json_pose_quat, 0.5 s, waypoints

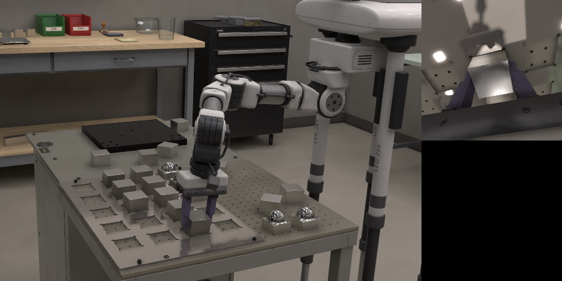R 819 301 32, 8 -7 -99, 100 0 8, 51. Base. Camera 1393 1458 619, -44 -85 -29, -89 45 4
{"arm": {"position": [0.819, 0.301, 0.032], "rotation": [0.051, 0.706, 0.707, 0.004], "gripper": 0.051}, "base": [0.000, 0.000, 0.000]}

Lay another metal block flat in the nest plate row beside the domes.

{"arm": {"position": [0.818, 0.301, 0.026], "rotation": [0.000, 0.707, 0.707, 0.005], "gripper": 0.066}}
